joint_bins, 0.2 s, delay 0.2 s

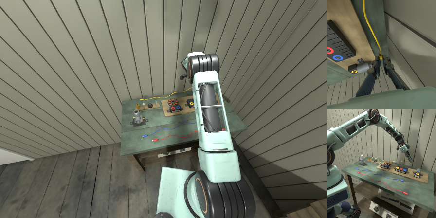R joints -12 59 -9 62 -31 47 -83, 762 -39 104, 34 -44 -83, 91 39 16, 11. Torso joints 351. Base. Camera -4 146 683, 63 9 -77, 14 -99 0

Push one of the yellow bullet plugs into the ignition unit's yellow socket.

153 105 144 151 152 121 122 0 128 128 128 128
